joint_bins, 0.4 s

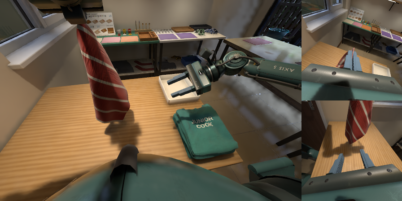R joints 93 74 -96 117 -38 45 -81, 414 -153 1047, 12 87 -47, 97 0 26, 50. L joints 138 29 -101 115 68 -90 -86, 491 104 1271, 89 18 -42, 19 -98 -1, 2. Torso joints 387. Base. Head -10 46. Camera 109 -14 1316, 68 -12 -72, -17 -99 0

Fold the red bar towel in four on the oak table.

128 128 128 128 128 128 128 116 128 128 128 128 128 128 128 2 128 128 128 128 128 128
